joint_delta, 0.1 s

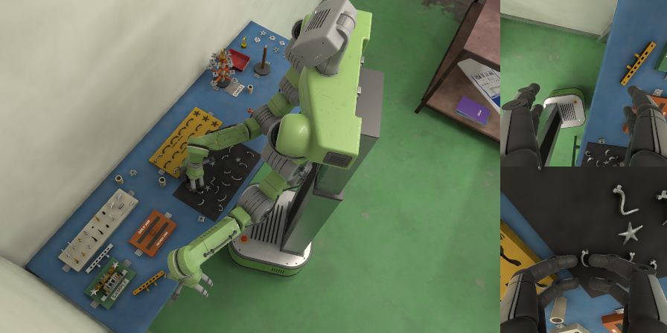R joints -43 0 27 76 144 112 53, 418 122 5, 14 13 -98, -70 72 0, 14, tips 19 -15 130, 18 15 131, -18 15 131, -18 -15 131. L joints 57 -22 80 53 123 144 -124, 297 532 129, 0 0 -100, 98 -18 0, 126, tips 18 74 147, 18 -74 147, -18 -74 147, -18 74 147. Torso joints 738. Base. Camera 150 791 1505, 2 -47 -88, -97 -21 9

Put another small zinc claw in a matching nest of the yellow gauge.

R500500500500501499500496t500503500i500497499m500497500r500503500 B500500500
